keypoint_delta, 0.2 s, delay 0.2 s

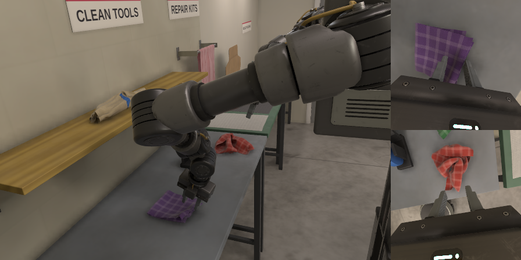R 216 455 1248, -32 94 12, 38 1 93, 42. L -60 599 811, -26 91 32, 83 37 -40, 37. Base. Camera 637, -3 38 92, 100 8 0

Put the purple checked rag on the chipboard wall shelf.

R500500500 L478470496529499506518505510 B500500500
